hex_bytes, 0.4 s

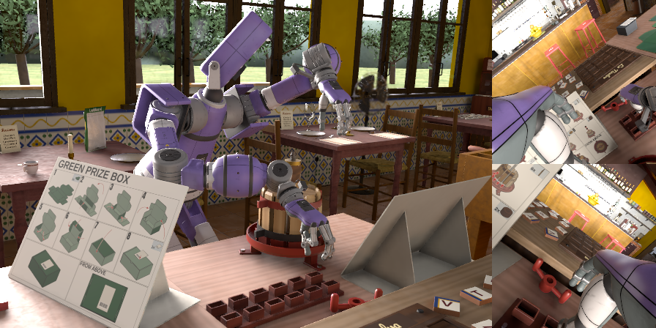R 195 489 1180, 13 98 -17, 59 -21 -78, 51, tips 15 14 124, 24 80 126, 6 80 125, -10 41 66. L 251 205 1403, -1 100 0, -53 0 85, 68, tips 15 -5 124, 23 -88 125, 7 -88 125, -10 -41 66. Base. Camera 616, 1 22 98, 100 -3 0

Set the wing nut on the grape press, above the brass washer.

80080080080080080076A8008008008008008008008008008008008008008008008008008004AF8008008008008008008008008008008008008F66868D4
